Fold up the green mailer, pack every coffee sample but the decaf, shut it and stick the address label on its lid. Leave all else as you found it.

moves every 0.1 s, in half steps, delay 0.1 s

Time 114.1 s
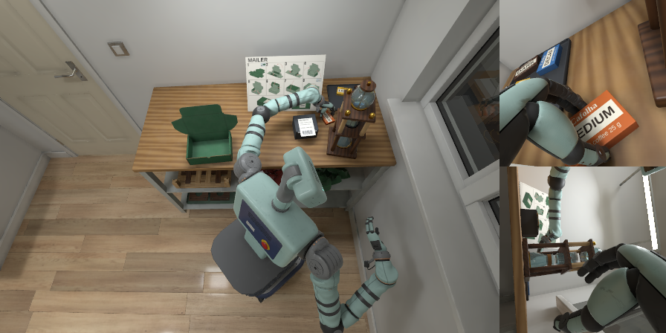C562 R613774321536537586447433551054t513506605i518572605m503573605e559793228 L589785479508598481407500465051t513492605i517429605m503428605e496741451

hold
L498494499
L496482499
L498464499
L498438499502500501500
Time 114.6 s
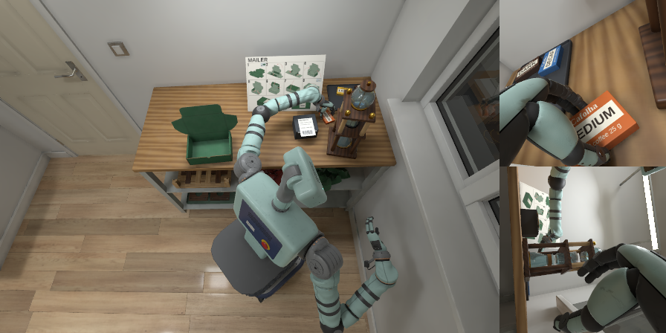C562 R613774321536537586447433551054t513506605i518572605m503573605e559793228 L589783479508598481406500465051t512493604i518430605m503429605e496740451

L497418503506502502500
L499408510515506504500
L502406517523508506500
L502408523526508509500
L502408523526508509500
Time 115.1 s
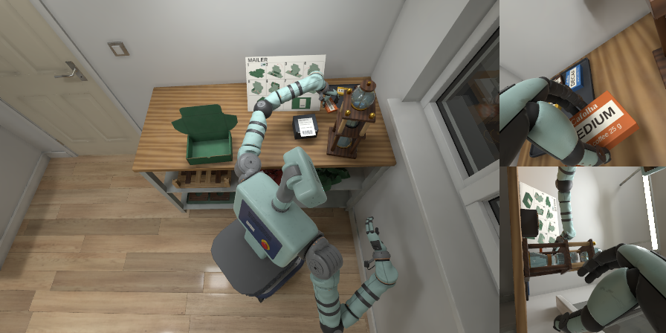C562 R613774321536537586447433551054t513506605i518572605m503573605e558793228 L589760483503600493405501469051t512493604i518430605m503429605e499730450

L500408523527508507500
L500414523527508507500e535452478
L498446514517506505500
L498480501
hold
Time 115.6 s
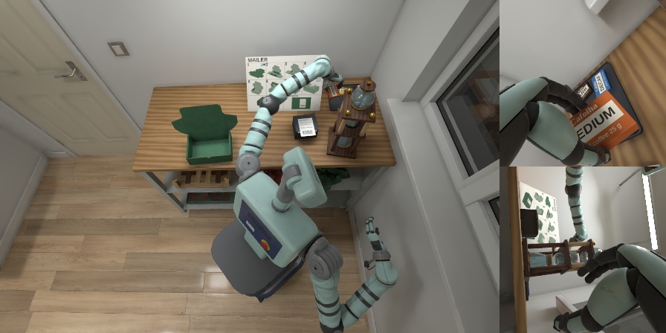C562 R613774321536537586447433551054t513506605i518572605m503573605e558793228 L589741489497599513403500476051t512493604i518430605m503429605e506719446

hold
hold
hold
B498498502
B492494509
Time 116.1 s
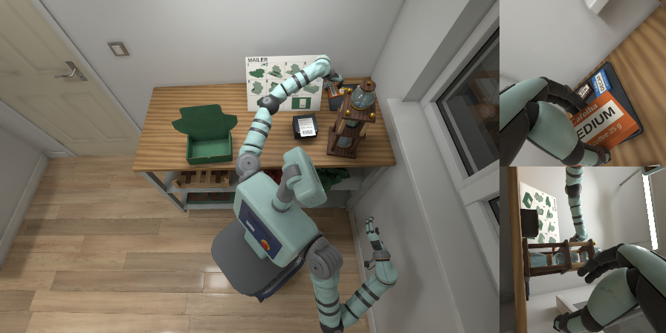C562 R613774321536537586447433551054t513506605i518572605m503573605e558793228 L589742489497599513403501475051t512493604i518430605m503429605e506719446

B484488518
B476481528
B468474536
B462469543
B457465549
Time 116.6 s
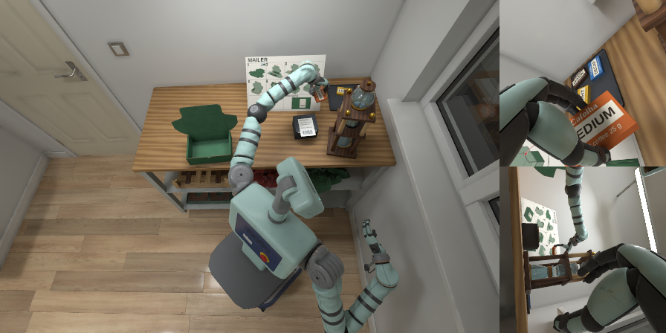C562 R609774317527537589442433546054t513506605i518572605m503573605e562793220 L568742482496599513406501466051t512493604i518430605m503429605e492719434

B454462554
B451459558
B450458559
B450458559
B451459557
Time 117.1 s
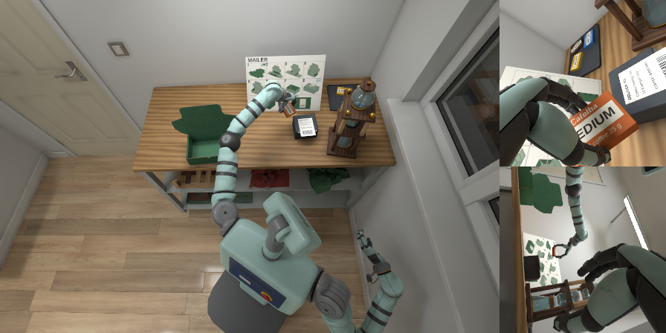C562 R601774308508537593433433532054t513506605i518572605m503573605e576793204 L526742460493599512415501447051t512493604i518430605m503429605e463719397

B454461553
B458466548
B464471542
L497500503 B470476534
B478482526
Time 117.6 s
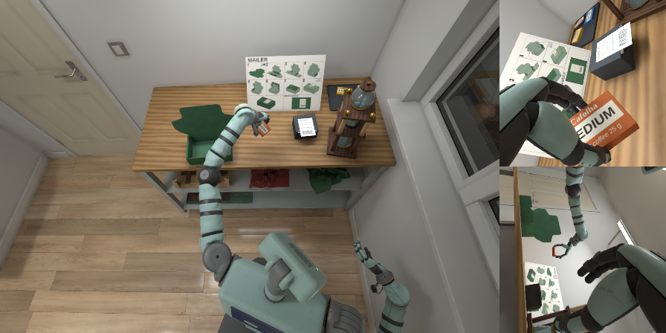C562 R596774297490537592429433519054t513506605i518572605m503573605e591793191 L494741433491599511427501432051t512493604i518430605m503429605e443719358

B486489517
B494495507
hold
hold
hold
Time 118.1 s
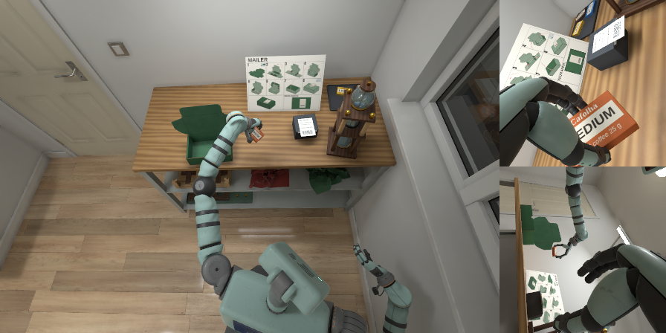C562 R595774296486537592428433516054t513506605i518572605m503573605e596793188 L488742427491599510430500429051t512493604i518430605m503429605e439719347

hold
hold
hold
hold
L476506489502484501500
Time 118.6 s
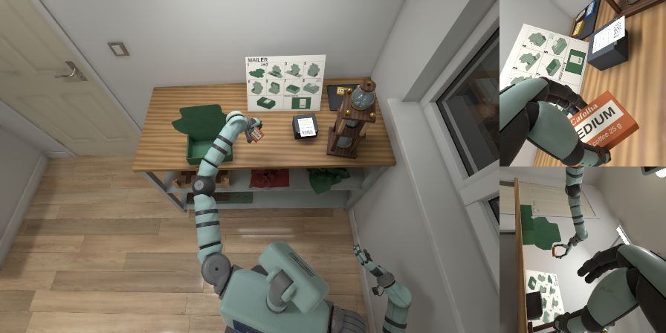C562 R595774295486537592428433516054t513506605i518572605m503573605e596793187 L488741427491599510430501429051t512493604i518430605m503429605e439719347

L454516477503468503500
L448518471503464503500
L448518471501464502500
L449518474501464502500
L451520476501462502500
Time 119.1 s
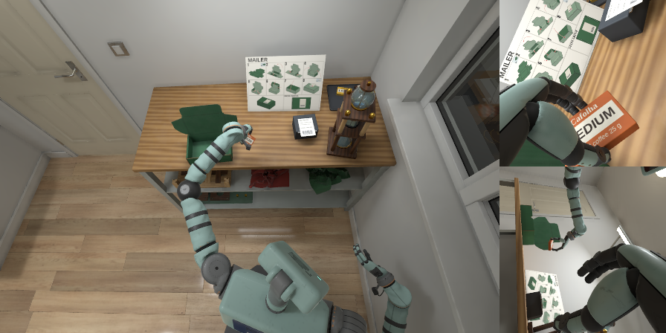C562 R595774295486537592428433516054t513506605i518572605m503573605e596793187 L475747421485598509453501412051t512493604i518430605m503429605e425718343

L451520476501462502500
L449518476501464502500
L446518479502464501500
L444518487501466496500
L442516501499472489500
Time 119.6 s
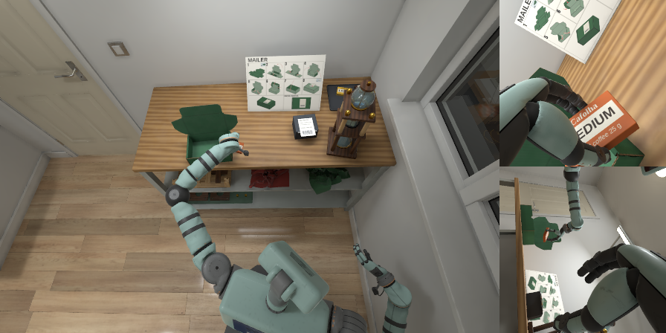C562 R595774295486537592428433516054t513506605i518572605m503573605e596793187 L461753415482598506487503401051t512493604i518430605m503429605e414718337

L441514517498478483500
L439514533497486474500
L434514544496492468500
L437518549499494466500
L442524546500494469500
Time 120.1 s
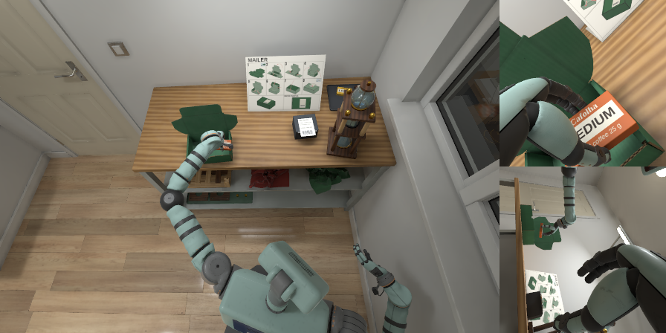C562 R595774296486537592428433516054t513506605i518572605m503573605e596793187 L445758423504600501503501400051t512493604i518430605m503429605e408721334

L455536535501494475500
L471550521500496484500e504524507
L487574509e501526502
L498586501502500499500
L501566498
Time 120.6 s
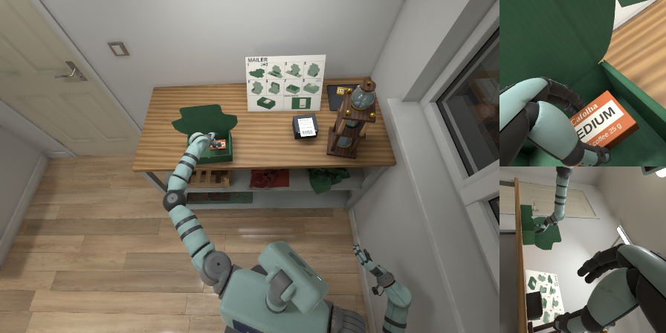C562 R595774296486537592428433516054t513506605i518572605m503573605e596793187 L437774431520598501506500400051t512493604i518430605m503429605e408728336

L501534498
L499520498500500500500
L499516496
L501508496
hold
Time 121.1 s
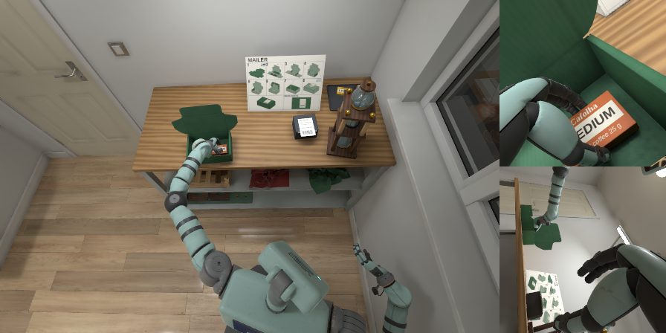C562 R595774296486537592428433516054t513506605i518572605m503573605e596793187 L437783431520598501506500400051t512493604i518430605m503429605e408733336

hold
hold
hold
L501496498
hold
L502496499
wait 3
Lt500494500i500504500m500501500
Lt499500500i500501500m500501500
Lt500501500i500499500m500499500
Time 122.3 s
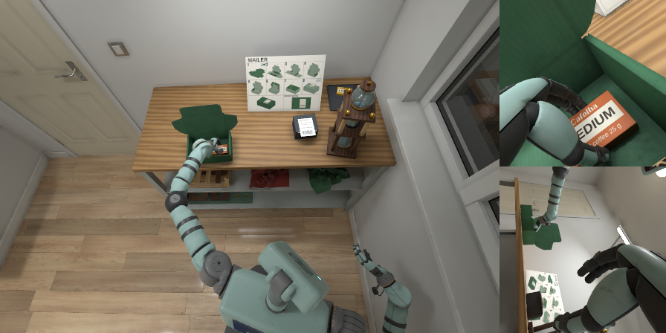C562 R595774296486537592428433516054t513506605i518572605m503573605e596793187 L437784431520598501506500400051t512493604i518430605m503429605e408733336

Lt500501500i500498500m500498500
Lt500501500i500497500m500497500
Lt500502500i500497500m500497500
Lt501507500i500493500m500493500
Lt501506500
